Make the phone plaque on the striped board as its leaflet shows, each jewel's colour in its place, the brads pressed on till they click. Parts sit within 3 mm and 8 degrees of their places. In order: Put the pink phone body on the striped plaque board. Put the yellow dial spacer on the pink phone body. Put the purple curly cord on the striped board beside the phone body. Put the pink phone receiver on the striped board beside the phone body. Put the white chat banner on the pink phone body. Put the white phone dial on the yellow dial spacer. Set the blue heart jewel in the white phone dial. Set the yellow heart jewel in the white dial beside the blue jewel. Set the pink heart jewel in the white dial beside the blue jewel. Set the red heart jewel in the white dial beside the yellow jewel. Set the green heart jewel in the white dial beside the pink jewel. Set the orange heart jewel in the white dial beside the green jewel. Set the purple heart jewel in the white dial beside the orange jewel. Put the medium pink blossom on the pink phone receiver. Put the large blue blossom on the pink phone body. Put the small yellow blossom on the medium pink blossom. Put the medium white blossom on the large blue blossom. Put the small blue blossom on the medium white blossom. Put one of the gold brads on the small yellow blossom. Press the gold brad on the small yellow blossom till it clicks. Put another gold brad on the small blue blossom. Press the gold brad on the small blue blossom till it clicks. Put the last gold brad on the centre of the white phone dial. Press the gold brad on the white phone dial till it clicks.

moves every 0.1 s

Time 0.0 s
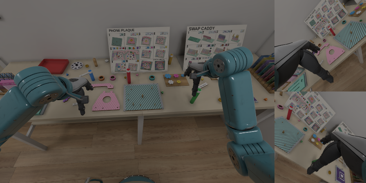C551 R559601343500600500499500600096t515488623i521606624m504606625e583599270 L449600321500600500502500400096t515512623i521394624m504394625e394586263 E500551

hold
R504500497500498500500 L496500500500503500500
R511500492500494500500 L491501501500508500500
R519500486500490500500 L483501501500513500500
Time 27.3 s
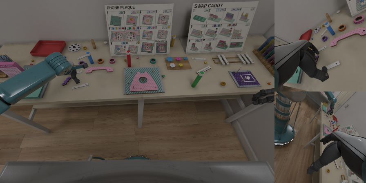C557 R623599299500600500406500533096t515488623i521606624m504606625e625575233 L416632357500600500551500414035t515487611i515419612m506456574e391575273 E500557

hold
hold
B504500501
B514500503
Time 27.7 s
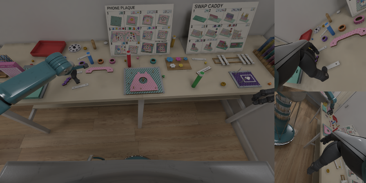C557 R623599299500600500406500533096t515488623i521606624m504606625e625576233 L416632357500600500551500414035t515487611i515419612m506456574e391575273 E500557

B529501505
B543501508
B552502510
B556502510
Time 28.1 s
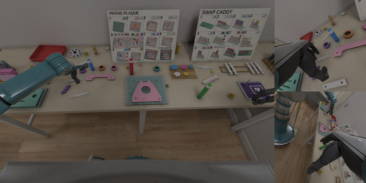C557 R623599299500600500406500533096t515488623i521606624m504606625e625576229 L416632357500600500551500414035t515487611i515419612m506456574e391575270 E500557

B556502510
B550501509
B540501508
B527501505
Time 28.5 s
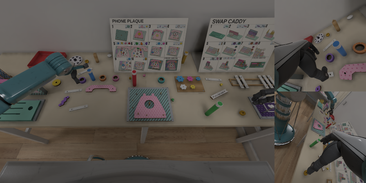C558 R623600299500600499406500533096t515488623i521606624m504606625e625575230 L416633357500600500551500414035t515487611i515419612m506456574e391575270 E500557

B512501502
hold
hold
hold
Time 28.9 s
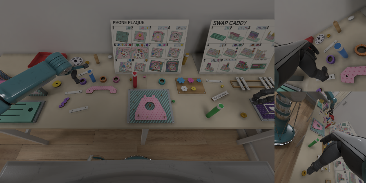C557 R623599299500600500406500533096t515488623i521606624m504606625e625575233 L416632357500600500551500414035t515487611i515419612m506456574e391575273 E500557

hold
hold
hold
L493493500500499500500
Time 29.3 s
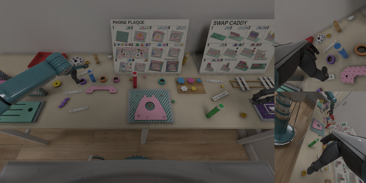C557 R623599299500600500406500533096t515488623i521606624m504606625e625575233 L416632357500600500551500414035t515487611i515419612m506456574e391575273 E500557

L484487501500498500500
L469489501500496500500
L456496501500494500500
L445504501500492500500
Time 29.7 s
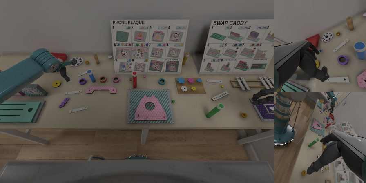C557 R623599299500600500406500533096t515488623i521606624m504606625e625575233 L401629357500600500557500418035t516487611i515419612m506456574e387572270 E500557

L440509502500492500500
L444514502500492501500
L453518501500493501500
L469521500500496500500e502501502
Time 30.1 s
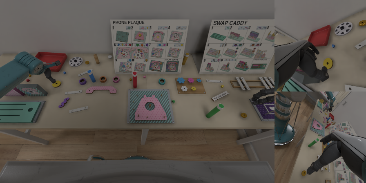C557 R623599299500600500406500533096t515488623i521606624m504606625e625575233 L379635358500600500565500424035t515487611i515419612m506456574e385571268 E500557

L483521500500498500500
L493514501
hold
L501500500
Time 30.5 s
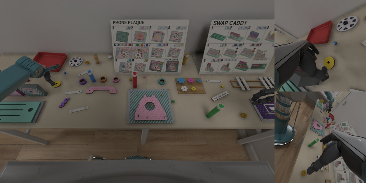C557 R623600299500600500406500533096t515488623i521606624m504606625e625576233 L376640358500600499566499425035t516487611i515419612m506456574e386572269 E500557

hold
L500501500
L500507501
L501514501
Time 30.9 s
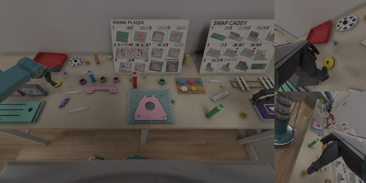C557 R623600299500600500406500533096t515488623i521606624m504606625e625576233 L376642358500600500566500425035t516487611i515419612m506456574e387572269 E500557

L501518501
L501518500
L500515500
L500512500
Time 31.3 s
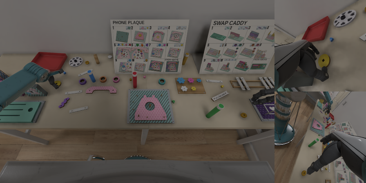C557 R623600299500600500406500533096t515488623i521606624m504606625e625576233 L377649358500600499566499425035t515487611i515419612m506456574e390575271 E500557

L500508500
L500506500
hold
L500502500t500498496i500503496
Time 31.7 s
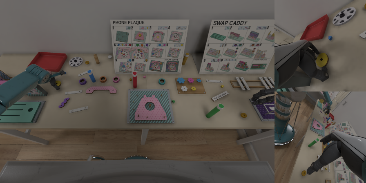C557 R623600299500600500406500533096t515488623i521606624m504606625e625576233 L377651358500600500566500425035t516487611i515419612m506456574e391576271 E500557

Lt501495495i501505495
L500502500i501505497
Lt501495498i501504499
L500502500t500495499i500505500
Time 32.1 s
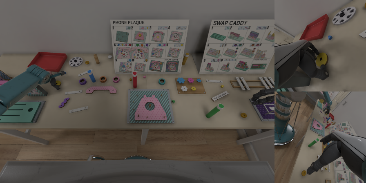C557 R623600299500600500406500533096t515488623i521606624m504606625e625576233 L377652358500600500566500425027t516482606i516425608m506456574e392577271 E500557

Lt500498500i500502500
Lt500497500i500503499m500500498
Lm500500497
Lt500496499i500504499m500500497
Lm500500497
hold
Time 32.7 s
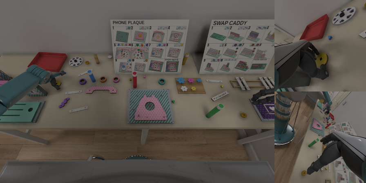C557 R623600299500600500406500533096t515488623i521606624m504606625e625576233 L377652358500600500566500425026t516482607i516425607m506456570e392577272 E500557

L499500500
L499496500
L501490500
L505480499
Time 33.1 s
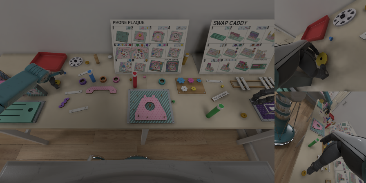C557 R623600299500600500406500533096t515488623i521606624m504606625e625576233 L377649358500600500566500425026t516481606i516425608m506456570e391576271 E500557

L512472497500502500500t500495499i501506498m500500498
L525469493500504500500
L539471489500506500500t500494499i501507498m500500497e486490490
L549477486500507500500
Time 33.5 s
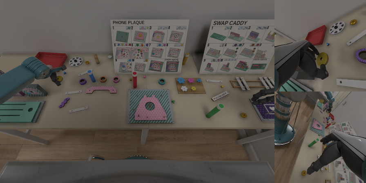C557 R623600299500600500406500533096t515488623i521606624m504606625e625576233 L389636355499600501561501421026t516481607i516425608m506456567e385572267 E500557

L555482484499508500500t501493499i501508498m500500498
L559487483499509499500
L560489484499509499500t501491498i501509497m500499498
L561492484499509499500e509507507
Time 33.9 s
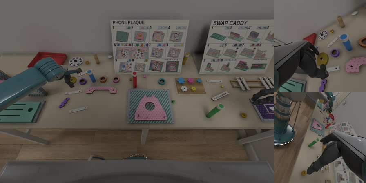C557 R623599299500600500406500533096t515488623i521606624m504606625e625575233 L414631348500600500550500414026t516481607i516425608m506455565e385573266 E500557

L560494483499509500500m500499498e512508510
L560495483500509500500
L560496484500509500500
L560498484499509500500
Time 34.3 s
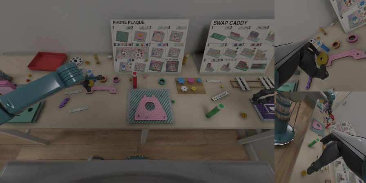C557 R623599299500600500406500533096t515488623i521606624m504606625e625575233 L440628341499600500538500408026t516481607i516425608m506455564e392578270 E500557

L560499484499509500500
L560499483500509500500e529513515
L560500483500509499500e532511515
L559502484500509499500e535512513
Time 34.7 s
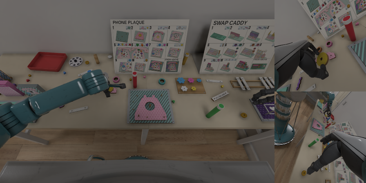C557 R623599299500600500406500533096t515488623i521606624m504606625e625576233 L466628334500600500526500403026t516481607i516425608m506455564e405584276 E500557

L560503484500509500500e539512512
L560504483499509500500e541511511
L559505483499509500500e543510509
L559508484500509500500e543509506
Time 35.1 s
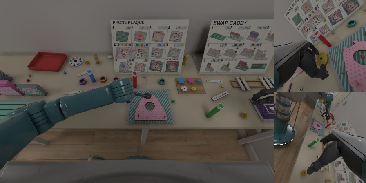C557 R623599299500600500406500533096t515488623i521606624m504606625e625575233 L491630327499600499513499401026t516481607i516425608m506455564e422589281 E500557

L558509484500509499500e543507503
L552511485500508499500e539505500
L543514487500507499500e533504498
L530516491500505500500
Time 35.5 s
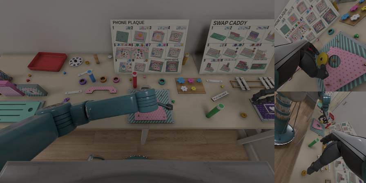C557 R623599299500600500406500533096t515488623i521606624m504606625e625575233 L512636322500600499502499400026t516481607i516425608m506455564e439591282 E500557

L519516495500503500500
L509511498
hold
hold
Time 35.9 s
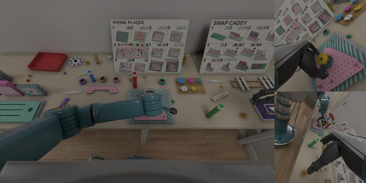C557 R623599299500600500406500533096t515488623i521606624m504606625e625576233 L515640321500600499500499400026t516481607i516425608m506455564e444593281 E500557

hold
L500501500501499501500
L500502500502498504500
L500503500501497505500
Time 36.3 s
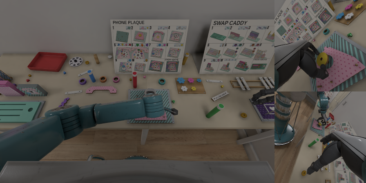C557 R623599299500600500406500533096t515488623i521606624m504606625e625576233 L515640321496600501502501400026t516481607i516425608m506455564e445593281 E500557

L500504501
L500505501
L500505500
L500504499
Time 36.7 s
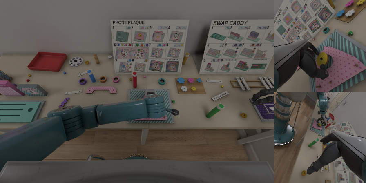C557 R623599299500600500406500533096t515488623i521606624m504606625e625576233 L515642321495600501503501400026t516481607i516425608m506455564e447593280 E500557

L500505499
L500505500
L500504500
L500504500
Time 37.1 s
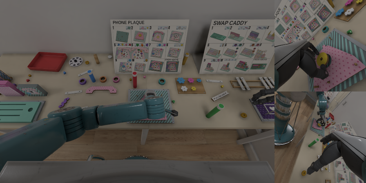C557 R623599299500600500406500533096t515488623i521606624m504606625e625576233 L515644321495600501503501400026t516481607i516425608m506455564e447593280 E500557

L500505500
L500505500
L500506500
L500506501
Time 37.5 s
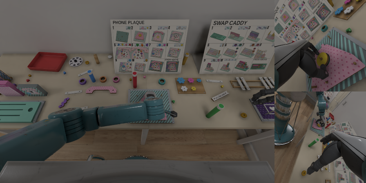C557 R623599299500600500406500533096t515488623i521606624m504606625e625576233 L515647321495600501503501400026t516481607i516425608m506455564e447594279 E500557

L500506501
L500505500
hold
L500502500
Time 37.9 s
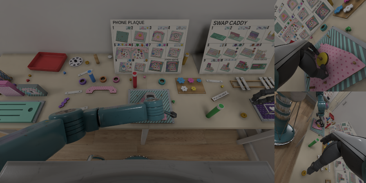C557 R623599299500600500406500533096t515488623i521606624m504606625e625576233 L515648321495600501503501400026t516481607i516425608m506455564e447594278 E500557

L500501500
hold
hold
L500498500t501495499i501505499
L500497500t500501500i500501500
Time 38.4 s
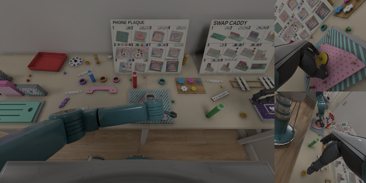C557 R623599299500600500406500533096t515488623i521606624m504606625e625576233 L515648321495600501503501400026t516481607i516425608m506455564e447594278 E500557

L500495500i500499500
L499491500t500499499i500502499m500502511
L497482500500499500500t500495499i501505499m500502509
L491476501500497500500t500491498i501508498m500501504e492494508
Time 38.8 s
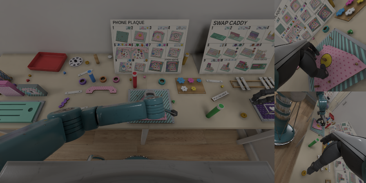C557 R623599299500600500406500533096t515488623i521606624m504606625e625576233 L514642321495600501504501400022t516479606i517429607m506457572e446594279 E500557

L477478502500493500500t500499500i500501500m500500503e482496507
L461485503500489500500t501499501i500501501e473500502
L451491503500486500500e467502497
L448494504500485500500t500501500i500501500
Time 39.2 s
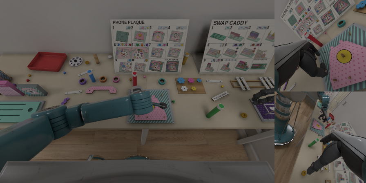C557 R623599299500600500406500533096t515488623i521606624m504606625e625575233 L497636322496600500521501402018t517477607i517431608m506457574e436593280 E500557

L446496504500484500500t500496498i501505498m500499498
L446497504500484500500t500499500i500501500m500499500
L446498503500484500500t500496499i500503499m500500499e465497490
L446498504500484500500t500500501i499498501m500500501e465495490
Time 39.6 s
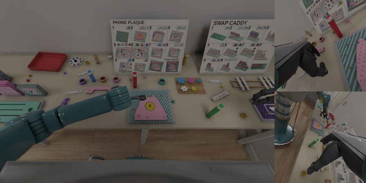C557 R623599299500600500406500533096t515488623i521606624m504606625e625576233 L474635324497600500543501410015t517474606i517433607m506456573e420593276 E500557

L446499504500484499500m500500501e466495488
L446500503500484499500i500498501e467495486
L446500504500485500500e469493486
L446501504500485500500e471491486
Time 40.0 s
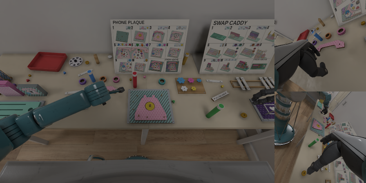C557 R623599299500600500406500533096t515488623i521606624m504606625e625576233 L451634325498600499563500422016t517475607i517431608m506456574e406591270 E500557

L446501504500484500500e472490486
L446501503500484500500
L446501503500484500500
L446502503500484500500
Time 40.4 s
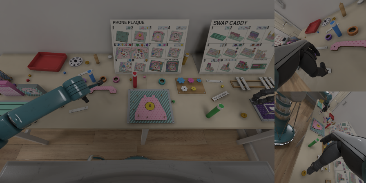C557 R623599299500600500406500533096t515488623i521606624m504606625e625576233 L428635326499600499579500439016t517475607i517431608m506456574e395586263 E500557

L446504504501484500500
L447505504501485500500e481487489
L453507503500487500500e484488492
L460508503500489500500
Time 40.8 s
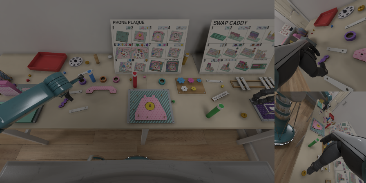C557 R623599299500600500406500533096t515488623i521606624m504606625e625575233 L407637327500600499590500457016t517475607i517431608m506456574e387581258 E500557

L471511502501491500500
L481511501501494500500
L491508500
L497503500
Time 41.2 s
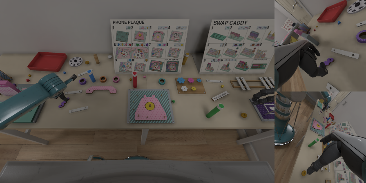C557 R623599299500600500406500533096t515488623i521606624m504606625e625575233 L400641328500600500593500464016t517475607i517431608m506456574e385581257 E500557

hold
hold
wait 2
L501507499
L501515499
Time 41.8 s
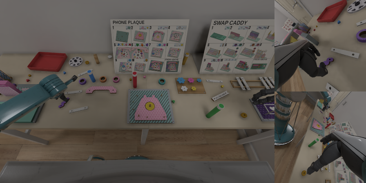C557 R623599299500600500406500533096t515488623i521606624m504606625e625575233 L400643327500600500593500464016t517475607i517431608m506456574e386581256 E500557

L500518499
L499517500
L500515500
L501513499
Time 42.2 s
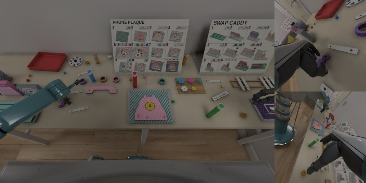C557 R623599299500600500406500533096t515488623i521606624m504606625e625575233 L400649327500600500593500463016t517475607i517431608m506456574e388584256 E500557

L500509500
L500505500
L500503500
L500502500
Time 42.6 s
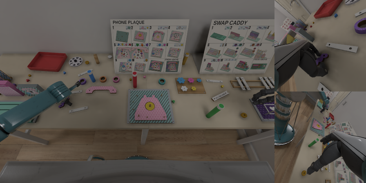C557 R623599299500600500406500533096t515488623i521606624m504606625e625575233 L400652327500600500593500463016t517475607i517431608m506456574e389585256 E500557

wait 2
Lt500497500i500503500
Lt500495500i500505500
hold
Lt501497500i501505500
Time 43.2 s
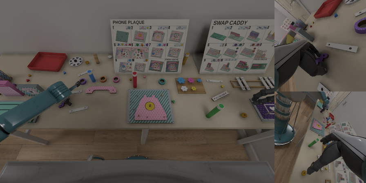C557 R623599299500600500406500533096t515488623i521606624m504606625e625575233 L400652327500600500593500463010t517471607i517435608m506456574e389585256 E500557

Li501505500
Lt501498500i501505500
Lt500498500i500505500
Lt500501499i500501499
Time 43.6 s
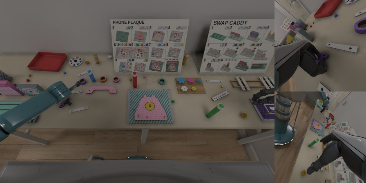C557 R623599299500600500406500533096t515488623i521606624m504606625e625575233 L400652327500600500593500463006t518469607i518440608m506456574e389585256 E500557

Lt500498498i500503498m500500499
Lt500495497i501505497m500500497
Lt500493497i501506497
Lt500495498m500500497
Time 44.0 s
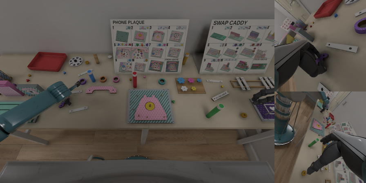C557 R623599299500600500406500533096t515488623i521606624m504606625e625575233 L400652327500600500593500463005t518468606i518440608m506456572e389585256 E500557

Lt500494497i501508496m500500497
Lm500500497
Lt500494497m500500497
L500500500
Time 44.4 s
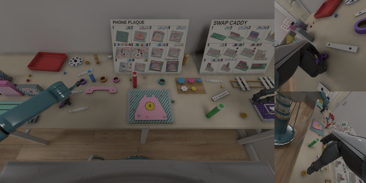C557 R623599299500600500406500533096t515488623i521606624m504606625e625575233 L400652327500600500593500463005t518468606i518440608m506456568e389585256 E500557

L500495500m500500497
L500489500
L504483500500504500500m500500497
L510480499500509500500
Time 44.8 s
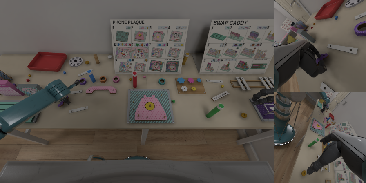C557 R623599299500600500406500533096t515488623i521606624m504606625e625575233 L400648327500600500592500461005t518468606i518440608m506456565e387584256 E500557

L518482499500516500500e491489499
L526487498500522500500m500499498
L531491498500526500500
L532494497500527500500
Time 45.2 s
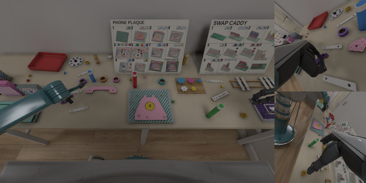C557 R623600299500600500406500533096t515488623i521606624m504606625e625576233 L411642327500600500577500436005t518468606i518440608m506455563e384580255 E500557

L533495498500528500500
L533497497500528500500
L533497498500528500500
L533498498500529499500
